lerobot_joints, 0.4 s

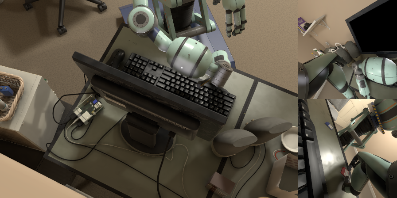R joints 68 18 -75 60 109 -96 -135, 531 -49 -2, 5 35 -93, -98 18 1, 9, tips 17 30 106, 18 64 107, 7 44 65, -10 42 58. L joints 110 6 -81 94 73 -98 85, 504 -92 330, 0 0 -100, -100 0 0, 96, tips 15 12 123, 21 -106 124, 4 -106 125, -13 -107 122. Torso joints 293. Camera 1006 -490 1240, -34 10 -94, 33 94 -2
{"right_j1.pos": 68.1, "right_j2.pos": 17.5, "right_j3.pos": -75.1, "right_j4.pos": 59.9, "right_j5.pos": 108.7, "right_j6.pos": -96.1, "right_j7.pos": -135.2, "right_grip.pos": 10, "right_thumb_x.pos": 16.9, "right_thumb_y.pos": 29.6, "right_thumb_z.pos": 106.1, "right_index_x.pos": 17.7, "right_index_y.pos": 64.0, "right_index_z.pos": 107.0, "right_middle_x.pos": 6.7, "right_middle_y.pos": 43.5, "right_middle_z.pos": 65.4, "right_ring_x.pos": -10.1, "right_ring_y.pos": 41.5, "right_ring_z.pos": 57.9, "left_j1.pos": 110.4, "left_j2.pos": 5.5, "left_j3.pos": -80.7, "left_j4.pos": 93.6, "left_j5.pos": 72.9, "left_j6.pos": -98.4, "left_j7.pos": 85.4, "left_grip.pos": 100, "left_thumb_x.pos": 15.1, "left_thumb_y.pos": 12.0, "left_thumb_z.pos": 123.1, "left_index_x.pos": 21.1, "left_index_y.pos": -105.7, "left_index_z.pos": 124.2, "left_middle_x.pos": 4.0, "left_middle_y.pos": -106.2, "left_middle_z.pos": 125.3, "left_ring_x.pos": -12.5, "left_ring_y.pos": -106.9, "left_ring_z.pos": 121.6, "t1.pos": 292.6}

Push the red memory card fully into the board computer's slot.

{"right_j1.pos": 66.4, "right_j2.pos": 19.6, "right_j3.pos": -74.2, "right_j4.pos": 65.2, "right_j5.pos": 108.5, "right_j6.pos": -91.8, "right_j7.pos": -128.7, "right_grip.pos": 0, "right_thumb_x.pos": 17.9, "right_thumb_y.pos": 34.0, "right_thumb_z.pos": 104.2, "right_index_x.pos": 18.7, "right_index_y.pos": 57.0, "right_index_z.pos": 104.9, "right_middle_x.pos": 6.7, "right_middle_y.pos": 44.6, "right_middle_z.pos": 62.8, "right_ring_x.pos": -10.1, "right_ring_y.pos": 42.4, "right_ring_z.pos": 56.2, "left_j1.pos": 110.4, "left_j2.pos": 5.5, "left_j3.pos": -80.7, "left_j4.pos": 93.5, "left_j5.pos": 72.9, "left_j6.pos": -98.4, "left_j7.pos": 85.3, "left_grip.pos": 100, "left_thumb_x.pos": 15.1, "left_thumb_y.pos": 12.0, "left_thumb_z.pos": 123.1, "left_index_x.pos": 21.1, "left_index_y.pos": -105.7, "left_index_z.pos": 124.2, "left_middle_x.pos": 4.0, "left_middle_y.pos": -106.2, "left_middle_z.pos": 125.3, "left_ring_x.pos": -12.5, "left_ring_y.pos": -106.9, "left_ring_z.pos": 121.6, "t1.pos": 292.5}
